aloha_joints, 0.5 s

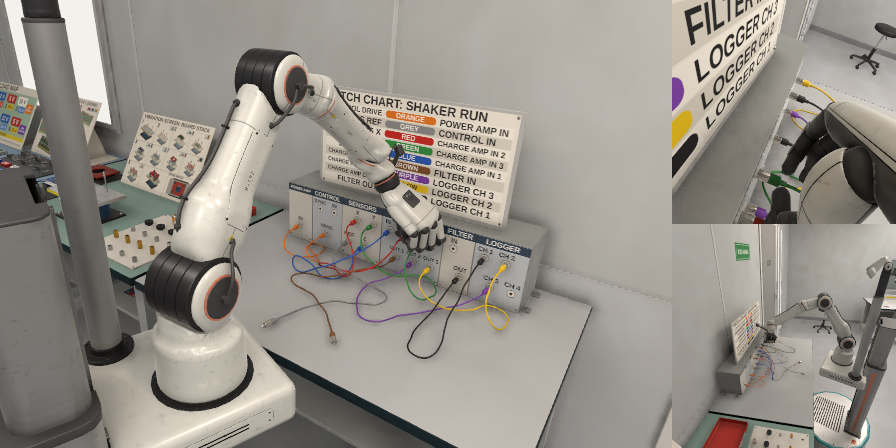R joints -23 29 96 -59 59 113, 709 150 123, 26 21 -94, 30 -95 -12, 7, tips 24 46 155, 25 87 157, 9 62 105, -14 57 93, -30 56 84. Torso joints 501. Base. Camera -153 -669 705, 54 74 -41, 82 -58 3
[-0.396, 0.502, 1.677, -1.024, 1.023, 1.980, 0.05, 0.024, 0.046, 0.155, 0.025, 0.087, 0.157, 0.009, 0.062, 0.105, -0.014, 0.057, 0.093, -0.030, 0.056, 0.084, 0.501, 0.000, 0.000, 0.000]

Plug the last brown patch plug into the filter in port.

[-0.337, 0.323, 1.896, -1.057, 0.744, 1.790, 0.05, 0.024, 0.045, 0.155, 0.025, 0.087, 0.157, 0.009, 0.062, 0.105, -0.014, 0.057, 0.094, -0.030, 0.056, 0.084, 0.501, 0.000, 0.000, 0.000]
